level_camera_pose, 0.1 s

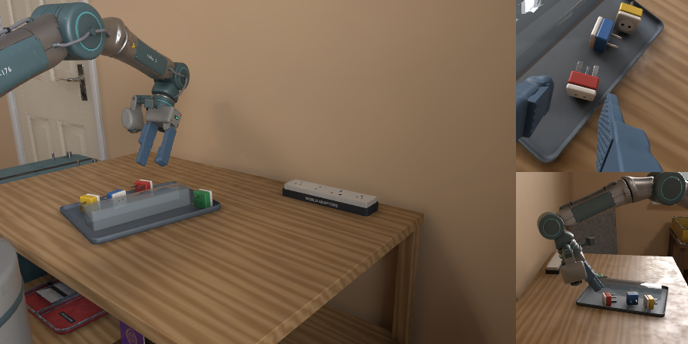R -301 287 1111, -26 81 -52, -89 1 45, 47. Base. Camera 1152, -1 28 96, 100 2 0
R425572528474581448411501545047 B500500500

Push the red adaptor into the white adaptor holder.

R424574527474581448410500545047
